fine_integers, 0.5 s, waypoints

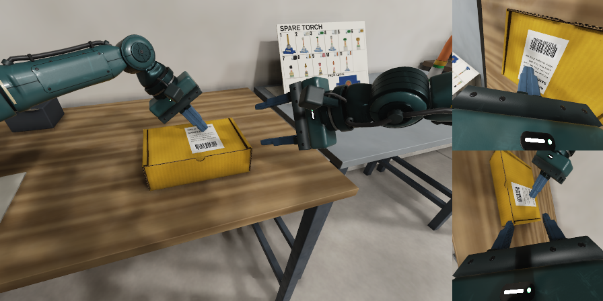R 502 -61 156, 51 71 -48, 52 19 83, 60. L 592 81 99, 18 -54 -82, -27 78 -57, 0. Base. Head 2 36. Camera 116 3 369, 81 3 -59, 4 -100 0
50200,-6083,15635,11738,22980,15097,5982,59212,8102,9911,-4832,28753,-9022,0,0,0,0,359,6288

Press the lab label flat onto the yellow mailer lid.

50559,-7083,16044,11905,23268,14977,5981,58331,7763,7991,-4843,28770,-9034,0,8,30,2,352,6297
